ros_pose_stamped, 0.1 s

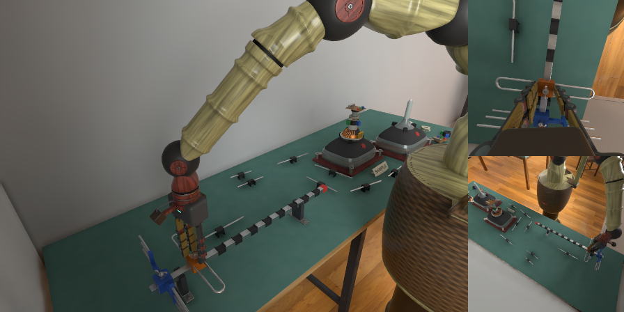R 391 612 874, 0 1 -100, -97 -24 -1, 39. Base. Camera -126 794 1432, 75 -47 -47, -55 -83 -5
pose: {position: {x: 0.3906, y: 0.6117, z: 0.8738}, orientation: {x: -0.787, y: 0.617, z: 0.001, w: 0.004}}
gripper: {position: 0.0386}
base: {forward: 0.0000, left: 0.0000, turn_left: 0.000}

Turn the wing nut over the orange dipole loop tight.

pose: {position: {x: 0.3906, y: 0.6119, z: 0.8737}, orientation: {x: -0.909, y: 0.416, z: 0.002, w: 0.003}}
